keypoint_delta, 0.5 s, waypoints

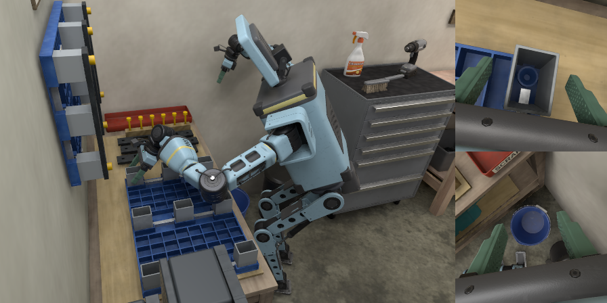R -2 746 1805, -37 93 4, 11 0 99, 61. L -332 892 1140, -58 79 -19, -30 0 95, 89. Base. Camera 974, 3 56 83, 100 -5 0

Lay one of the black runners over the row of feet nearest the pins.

R500500500 L502415523532505547470506537 B500500500
